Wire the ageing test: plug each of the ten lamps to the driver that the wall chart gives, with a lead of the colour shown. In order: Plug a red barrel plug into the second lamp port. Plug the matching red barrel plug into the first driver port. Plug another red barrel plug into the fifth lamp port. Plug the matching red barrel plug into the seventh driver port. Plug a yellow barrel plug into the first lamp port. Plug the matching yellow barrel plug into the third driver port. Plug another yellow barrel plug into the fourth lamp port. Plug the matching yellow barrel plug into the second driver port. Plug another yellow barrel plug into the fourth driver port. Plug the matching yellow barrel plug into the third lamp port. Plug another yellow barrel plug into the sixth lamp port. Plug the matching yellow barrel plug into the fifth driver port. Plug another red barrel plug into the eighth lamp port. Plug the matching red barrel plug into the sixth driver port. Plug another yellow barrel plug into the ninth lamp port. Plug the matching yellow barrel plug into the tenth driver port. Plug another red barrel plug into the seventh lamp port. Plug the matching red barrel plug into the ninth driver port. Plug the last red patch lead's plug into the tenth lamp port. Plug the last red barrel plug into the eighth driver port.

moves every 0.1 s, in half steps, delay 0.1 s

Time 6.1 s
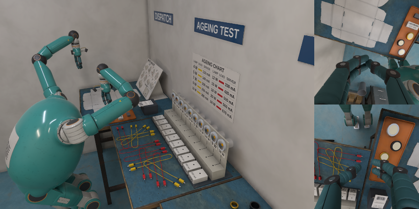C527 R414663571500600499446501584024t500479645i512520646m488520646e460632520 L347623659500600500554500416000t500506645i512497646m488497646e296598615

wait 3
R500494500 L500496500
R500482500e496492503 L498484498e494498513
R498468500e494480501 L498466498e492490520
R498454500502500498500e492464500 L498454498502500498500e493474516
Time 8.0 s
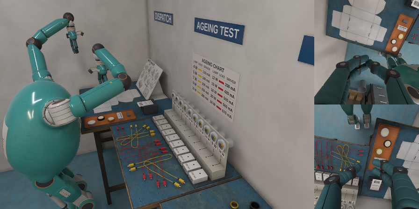C527 R414632571501600500446501584024t500479645i512520646m488520646e452604515 L346593658501600501554500416000t500506645i512497646m488497646e294570617

R502508502 L505506503
hold
hold
hold
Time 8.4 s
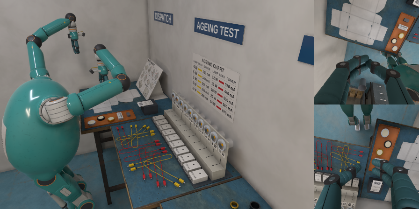C527 R414634572500600499446501584024t500479645i512520646m488520646e451605515 L347594659500600500554500416000t500506645i512497646m488497646e294567617

hold
hold
hold
hold
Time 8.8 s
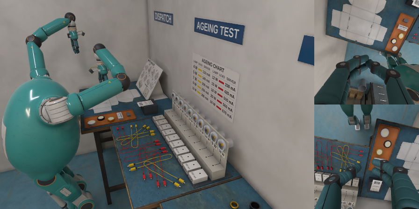C527 R414633571500600499446501584024t500479645i512520646m488520646e451605515 L347593659500600500554500416000t500506645i512497646m488497646e294567617

R502500500
R515504501502500502500
R533514502505500505500
R553524502507500507500e525538473
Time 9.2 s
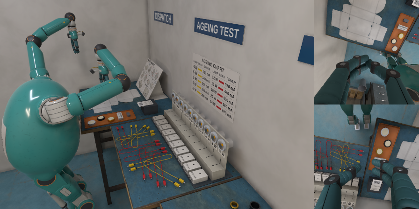C527 R416634572499600500446500584024t500479645i512520646m488520646e452605514 L347593659500600500554500416000t500506645i512497646m488497646e294567617

R573536498508500509500e531554463
R590548492510502508500e535564450
R605560483509502506500e535570438
R615570471509502502500e532574426
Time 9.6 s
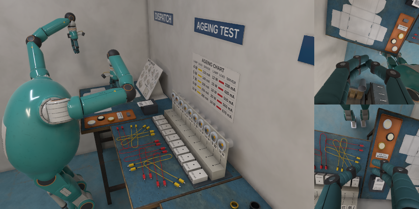C527 R433643571493600506447491584024t500479645i512520646m488520646e458616506 L347593659500600500554500416000t500506645i512497646m488497646e294568617

R624582457508504500500e528580417
R627592440506506499500e523582410
R624596424503506495500e514576405
R615598414500504492500e505568403
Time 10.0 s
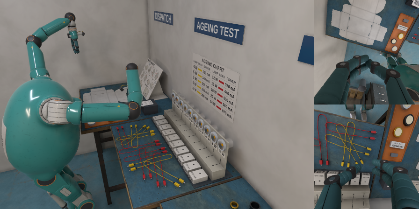C527 R459662560492599511450486585024t500479645i512520646m488520646e464633488 L347593659500600500554500416000t500506645i512497646m488497646e294568617

R605594404496504489500e498560407
R590588399492504489500e493552414
R577576403490502490500e491540422
R560560413490500490500e489530435
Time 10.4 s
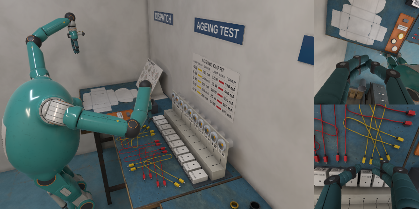C527 R481681539499600508451492587024t500479645i512520646m488520646e464646468 L347593659500600500554500416000t500506645i512497646m488497646e294567617

R545548428492500491500e488524449
R528532447495500495500e491514463
R515518471495500497500e496506480
R506506489
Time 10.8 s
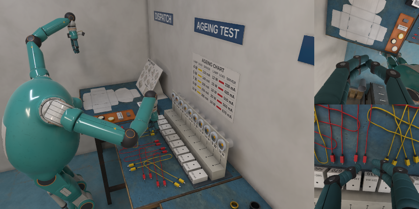C527 R489690526503600503450499587024t500479645i512520646m488520646e462652457 L347593659500600500554500416000t500506645i512497646m488497646e294567617

hold
hold
hold
hold
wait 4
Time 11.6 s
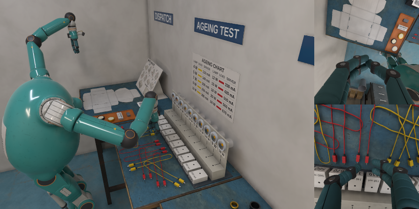C527 R490691524504600502450500587024t500479645i512520646m488520646e462652456 L347593659500600500554500416000t500506645i512497646m488497646e294567617

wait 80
R501512504
R501524506e500500500
R501538506498502500500e502496498
R504542507e498502500
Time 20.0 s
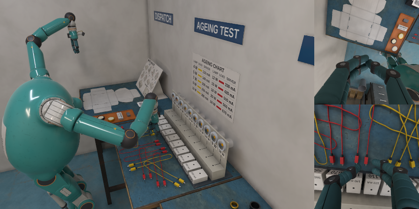C527 R490695525504600502450500587024t500479645i512520646m488520646e462652456 L347593659500600500554500416000t500506645i512497646m488497646e294567617

R502544508
R501538506
R500530502
R500522500
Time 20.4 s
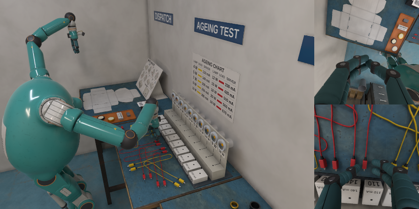C527 R490703527504600501451501587024t500479645i512520646m488520646e461654457 L347593659500600500554500416000t500506645i512497646m488497646e294567617

R500516498
R502512498
R502510500
R500510500
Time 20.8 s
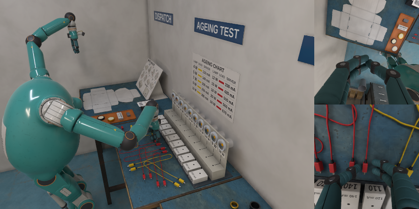C527 R491707526504600501451501587024t500479645i512520646m488520646e461655456 L347593659500600500554500416000t500506645i512497646m488497646e294567617

R500508500
R498508502
hold
Ri500501501
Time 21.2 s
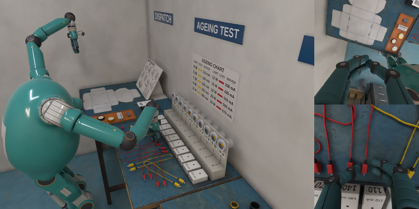C527 R490708526504600501451501587024t500479645i512519646m488520646e460656457 L347593659500600500554500416000t500506645i512497646m488497646e294567617

Rt500502500i500500501m500499500
Rt500505499i500498500m500497499
Rt500507498i500497499m500495499
Ri500497499
R502506498500502500500t500502500i500498500m500498500
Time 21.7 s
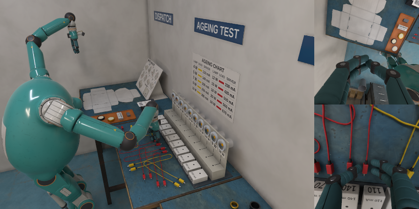C527 R490708527504600501451501587018t500482644i512518645m488518646e460656457 L347593659500600500554500416000t500506645i512497646m488497646e294567617

Rt500499501i500500501m500501501
Rt500500502i500499502m500498501
R501504496t500501502i500493502
R503504493t500502501i500498501m500496500
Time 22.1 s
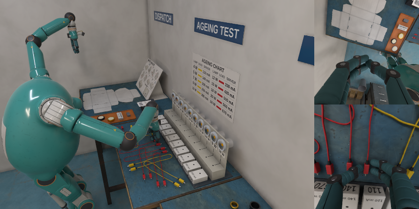C527 R490708527504600502452500587014t500485644i512517646m488515646e460656457 L347593659500600500554500416000t500506645i512497646m488497646e294567617

R504506491t500504500i500496500m500496500
Rt500501500i500499500m500500501
R503506493t500504498i500496499m500497499
R501506494t500508497i500492498m500493497
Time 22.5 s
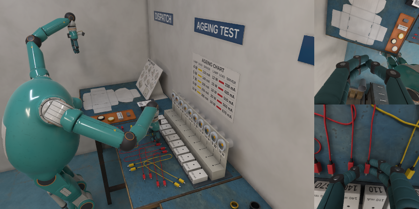C527 R491708526504600502452500588009t500487645i512515646m488513647e460656456 L347593659500600500554500416000t500506645i512497646m488497646e294567617

Rt500510496i500490497m500491496
hold
R501500496
R501496496m500492497
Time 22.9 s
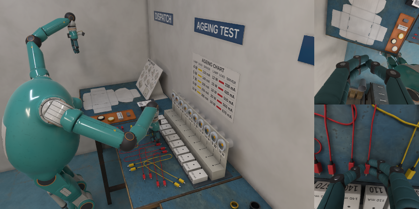C527 R491708526504600502452500588006t500489644i512513646m488512646e460656456 L347593659500600500554500416000t500506645i512497646m488497646e294567617

R500488498
R500480500
R500474500t500505498i500495498m500495498
R500474500
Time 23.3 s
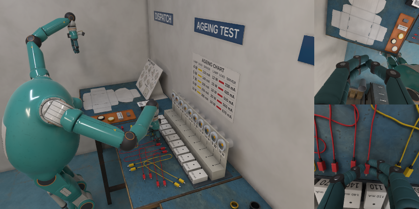C527 R491705525504600502452501588006t500489644i512512646m488512646e461655456 L347593659500600500554500416000t500506645i512497646m488497646e294567617

R500484500
hold
hold
hold
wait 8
